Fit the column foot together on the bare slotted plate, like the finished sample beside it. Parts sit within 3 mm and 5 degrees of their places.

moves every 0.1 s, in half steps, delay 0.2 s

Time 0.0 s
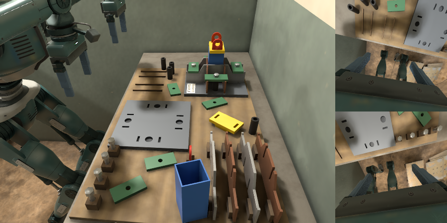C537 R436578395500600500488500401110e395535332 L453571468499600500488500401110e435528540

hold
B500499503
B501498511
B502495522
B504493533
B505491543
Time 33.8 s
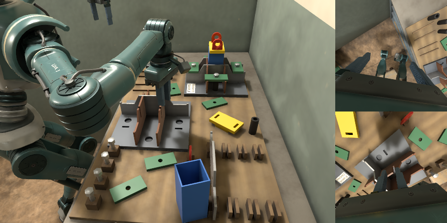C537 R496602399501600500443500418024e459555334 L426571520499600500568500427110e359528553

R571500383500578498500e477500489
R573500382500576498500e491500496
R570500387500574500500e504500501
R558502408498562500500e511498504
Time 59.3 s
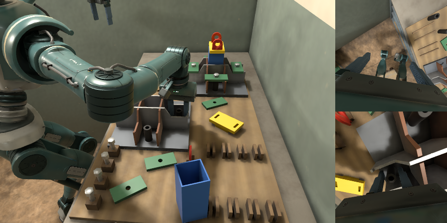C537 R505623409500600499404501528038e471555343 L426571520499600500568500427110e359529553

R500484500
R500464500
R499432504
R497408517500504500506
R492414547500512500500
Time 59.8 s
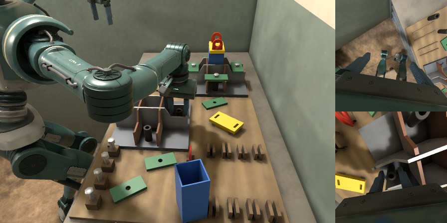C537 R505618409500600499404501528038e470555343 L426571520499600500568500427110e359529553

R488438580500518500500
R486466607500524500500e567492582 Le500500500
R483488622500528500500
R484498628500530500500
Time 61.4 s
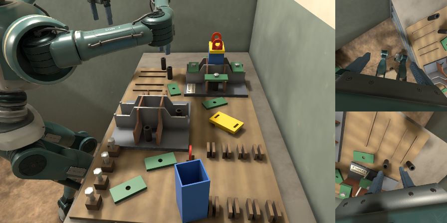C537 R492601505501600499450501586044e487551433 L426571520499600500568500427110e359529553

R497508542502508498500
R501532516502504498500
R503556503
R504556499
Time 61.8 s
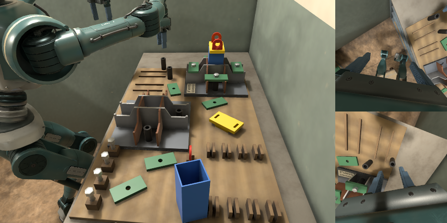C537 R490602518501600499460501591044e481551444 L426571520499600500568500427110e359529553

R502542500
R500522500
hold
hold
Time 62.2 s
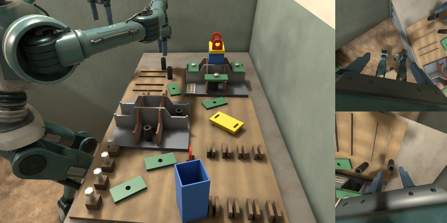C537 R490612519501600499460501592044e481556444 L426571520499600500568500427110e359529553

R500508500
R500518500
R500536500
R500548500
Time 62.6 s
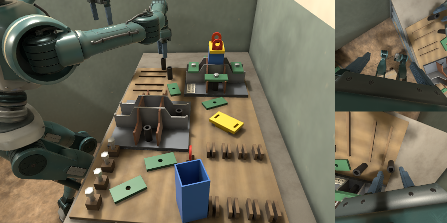C537 R490614519502600500460501592044e481557444 L426571520499600500568500427110e359529553

R498540500
R498524500
R500510500
hold
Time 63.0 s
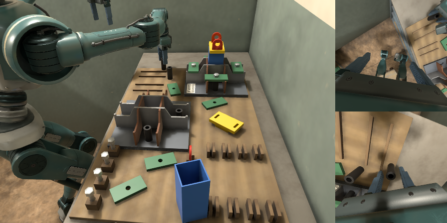C537 R490623519502600499460501592044e480561445 L426571520499600500568500427110e359529553

hold
R500500500500500500460
R500500500500500500460
R500502500500500500461
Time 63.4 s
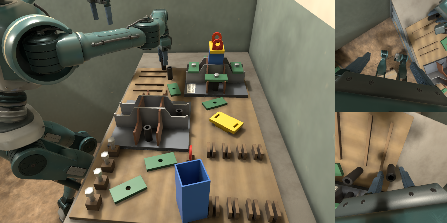C537 R490624519502600500460501592039e480562445 L426571520499600500568500427110e359529553

hold
hold
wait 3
R500484500
R499462494
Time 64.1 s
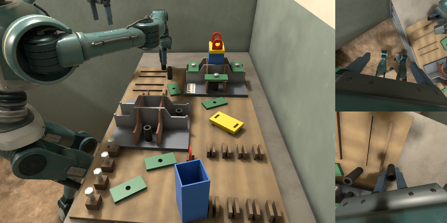C537 R490624519502600500460501592023e480562445 L426571520499600500568500427110e359529553

R498428472
R498406441
R496416405
R493442379
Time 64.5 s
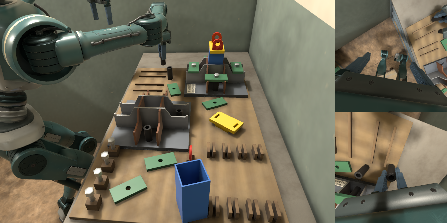C537 R490613515502600500460501592023e483558442 L426571520499600500568500427110e359529553

R492472367
R493492362
R491500363
R491500363
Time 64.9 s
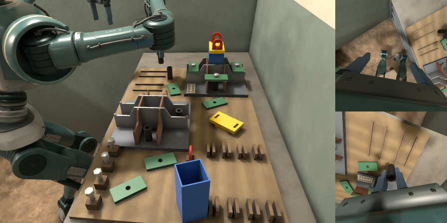C537 R488603486502600500460500592023e494552411 L426571520499600500568500427110e359529553

R491500363
R491502363
R492502365
R492502375
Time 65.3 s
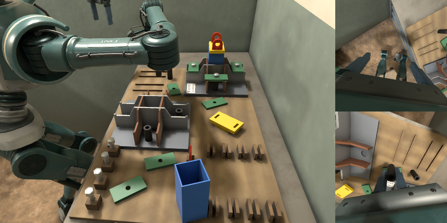C537 R486603457501600500460500592023e493554382 L426571520499600500568500427110e359529553

R492506404
R495518438
R498546470
R500570490
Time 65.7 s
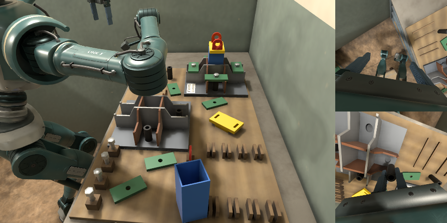C537 R484605436501600500460500592023e485555361 L426571520499600500568500427110e359529553

R500564500
R500544502
R500522500502500500500
R500508500
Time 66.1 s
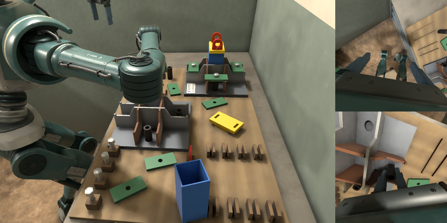C537 R484616435501600499460501592023e484557360 L426571520499600500568500427110e359529553

R500502500
hold
hold
hold
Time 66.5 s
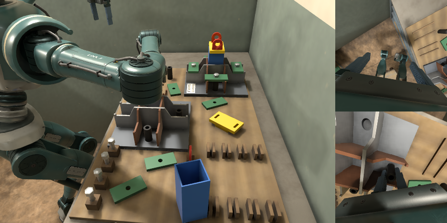C537 R484619435501600500460500592023e484558360 L426571520499600500568500427110e359529553

R500500500
R500504500e502492502
R500510500
R500514500
R498516500
R500512500
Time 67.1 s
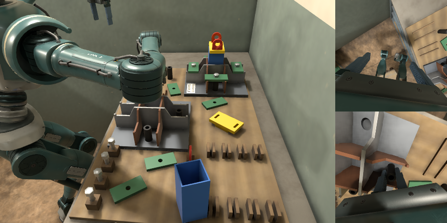C537 R484620435501600500460500592023e484557360 L426571520499600500568500427110e359529553

R500506500
R500504500
hold
hold
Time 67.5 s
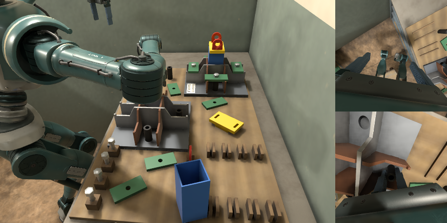C537 R484622435501600500460500592023e484558360 L426571520499600500568500427110e359529553

R500502500500500500515
hold
hold
hold
hold
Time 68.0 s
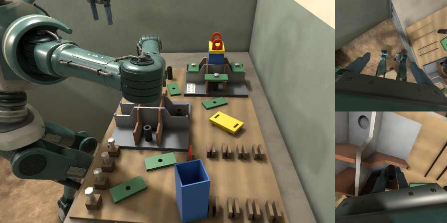C537 R484623435501600500460500592036e484558360 L426571520499600500568500427110e359529553

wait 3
R500484500
R502464500
R510432500
R525412501500500500524
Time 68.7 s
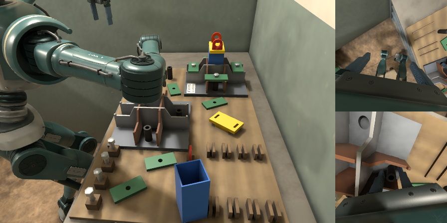C537 R484622435501600500460500592038e484558360 L426571520499600500568500427110e359529553

R556424502
R589450506498502500500
R612476509498504500500
R622494509500504500500
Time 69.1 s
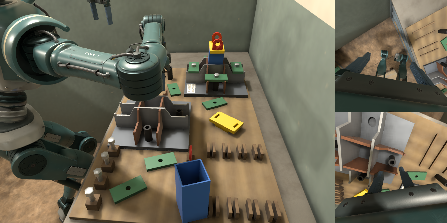C537 R490606435501600500460500592048e484555360 L426571520499600500568500427110e359529553

R628502507500504500500
R628502507
R621502509500502498500e520492555
R608510508500504498500
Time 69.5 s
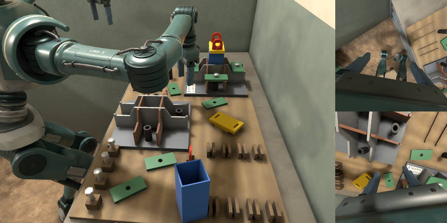C537 R519603437500600499463500593062e489554370 L426571520499600500568500427110e359529553

R579534506
R546562503
R521584502
R506592501
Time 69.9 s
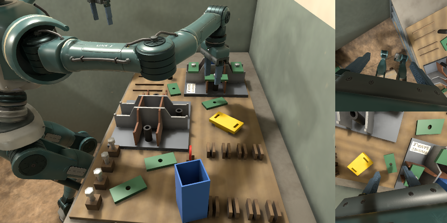C537 R538606438500600499465501594062e492554379 L426571520499600500568500427110e359529553

R500576500
R500548500
R500520500
hold
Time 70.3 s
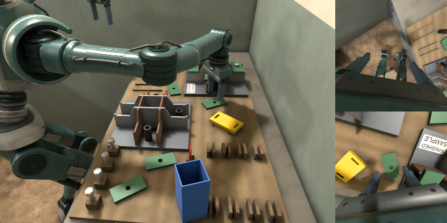C537 R540623438500600499465501594062e493560381 L426571520499600500568500427110e359529553

R500500500
hold
R500502500
R500512500500502500500
R500524498
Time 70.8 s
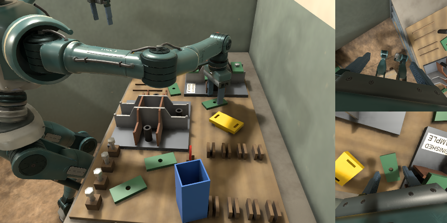C537 R540626438501600499465501594062e492561381 L426571520499600500568500427110e359529553

R500528498
R500526500
R500516500
hold
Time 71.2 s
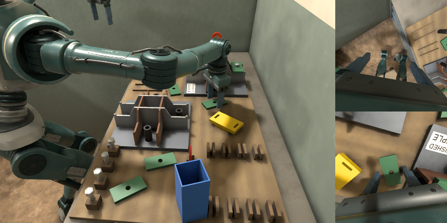C537 R540630438501600499466501594062e492562381 L426571520499600500568500427110e359529553

hold
R500500500500500500460
R500500500500500500460
R500502500500500500460
R500502500500500500460
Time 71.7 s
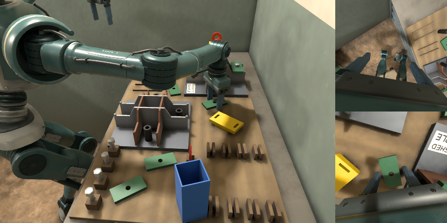C537 R540632438501600499465501594059e492563381 L426571520499600500568500427110e359529553

R500502500500500500490
R500502500500500500490
R500502500500500500490
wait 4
R498484498500498500500
R490462492500492500500
R468426474500470500500
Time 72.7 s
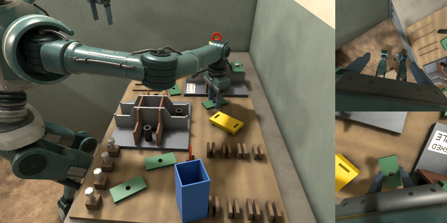C537 R540632438501600499465501594044e492563381 L426571520499600500568500427110e359529553

R441400451500446500500
R420400431500426500500
R405418420500414500500
R399452417500410502500
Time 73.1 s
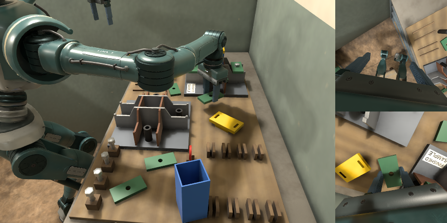C537 R531616430501600499441502580044e487557366 L426571520499600500568500427110e359529553

R401480419498412502500
R418496434498428502500
R441500453500448502500
R468506476500470500500
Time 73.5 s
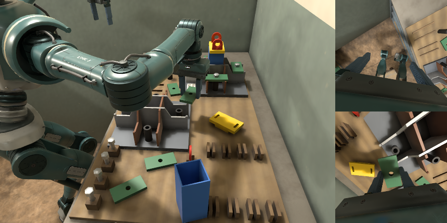C537 R510607414502600499404502529044e473555346 L426571520499600500568500427110e359529553

R490512492
R500522498
R500528500500500502500
R500520500
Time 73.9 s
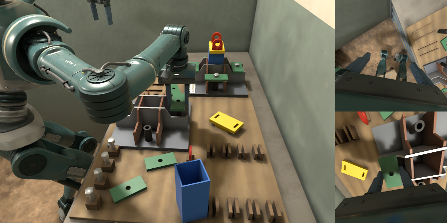C537 R505609409502600500401502511044e470555342 L426571520499600500568500427110e359529553

R500508500
hold
hold
hold
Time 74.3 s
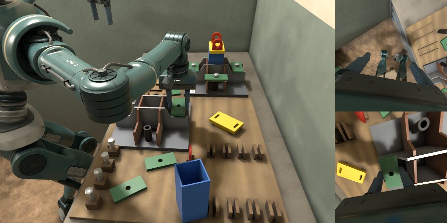C537 R505613409501600500401501511044e470555342 L426571520499600500568500427110e359529553

R502500502
R502504502
R500508500
R500508500
R500508500
